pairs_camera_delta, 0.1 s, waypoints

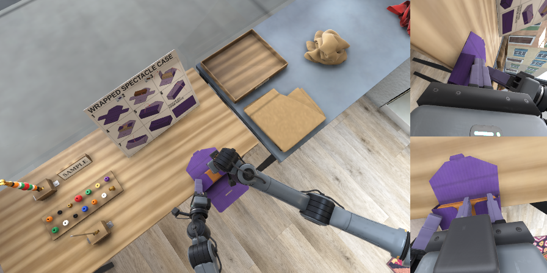R 44 112 1019, -14 15 98, 79 -59 20, 36. L -28 193 990, -3 -70 71, 21 -70 -68, 0. Base. Camera 1872, 0 -32 -95

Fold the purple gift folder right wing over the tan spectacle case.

R: position x=-15 y=+12 z=-3 rotation rx=-0.9 ry=+0.6 rz=-0.2 grip=+47 | L: position x=+1 y=+2 z=+4 rotation rx=+0.1 ry=+0.3 rz=-0.9 | base forward=+0 left=+0 turn_left=+0.0
